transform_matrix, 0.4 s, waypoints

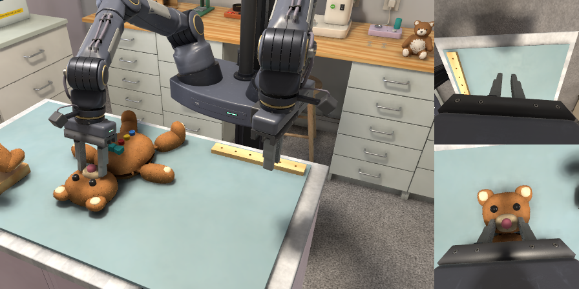R 678 -35 82, 21 3 -98, 15 -99 0, 48. L 560 362 184, 0 0 -100, 100 1 0, 18. Base. Camera 1127 583 625, -71 -43 -56, -52 85 0
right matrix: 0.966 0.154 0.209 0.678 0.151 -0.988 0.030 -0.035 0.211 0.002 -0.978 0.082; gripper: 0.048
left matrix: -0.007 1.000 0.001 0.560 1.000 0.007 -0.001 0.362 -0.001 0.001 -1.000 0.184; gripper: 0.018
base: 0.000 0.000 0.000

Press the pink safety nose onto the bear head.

right matrix: 0.969 0.132 0.207 0.679 0.130 -0.991 0.024 -0.036 0.208 0.004 -0.978 0.082; gripper: 0.038
left matrix: -0.007 1.000 0.002 0.560 1.000 0.007 -0.001 0.363 -0.001 0.002 -1.000 0.184
